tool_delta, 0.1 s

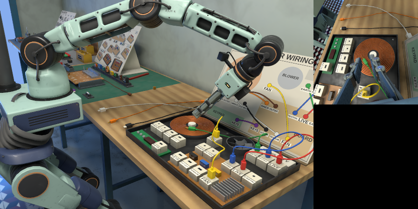R 144 359 834, -52 76 38, 60 0 80, 25. Base. Camera 1257, 0 38 93, 100 0 0

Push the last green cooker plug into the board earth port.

R500500500502500499500 B500500500
